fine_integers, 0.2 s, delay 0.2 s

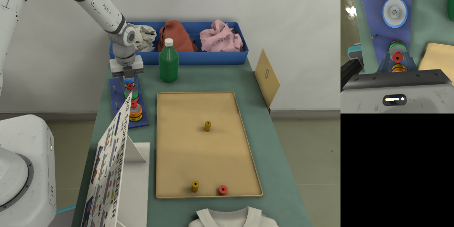R 455 318 79, 0 0 -100, 100 -7 0, 37. Base. Camera 365 -398 720, 22 62 -75, 95 -32 1
45526,31783,7877,22997,21395,-21,3740,0,0,0

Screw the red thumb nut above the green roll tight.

45539,31784,7911,10727,29523,-29,3740,16,1,0
